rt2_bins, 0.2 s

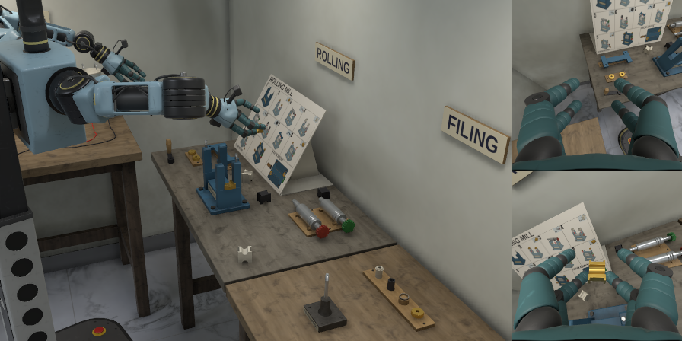R 561 -251 1066, 87 -16 -46, -34 -87 -35, 57, tips 19 -37 131, 19 36 131, -19 19 130, -19 -19 130. L 462 309 1069, 67 -37 -65, -49 -87 0, 47, tips 19 32 131, 19 -31 131, -19 -31 131, -19 31 131. Base. Camera -363 -1548 1681, 52 73 -44, 81 -58 0

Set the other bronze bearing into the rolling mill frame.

0 128 141 129 91 136 139 124 128 128 128 128 128 128 128 128 128 128 128 128 128 128 128 128 128 128 148 128 128 128 128 128 128 128 128 128 128 128 128 128 128 128
